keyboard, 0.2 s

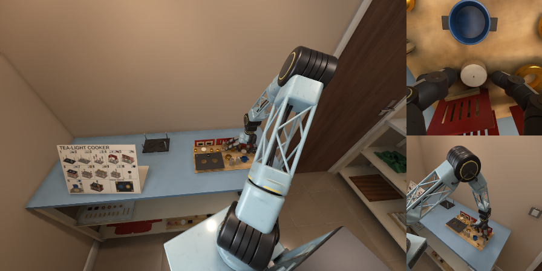R 293 845 708, 1 100 -1, -97 1 24, 47, tips 0 -37 176, 30 124 157, 0 34 178, -30 125 157. Base. Camera 1758, 0 70 71, 100 0 0

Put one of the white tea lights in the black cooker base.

> f2 x1
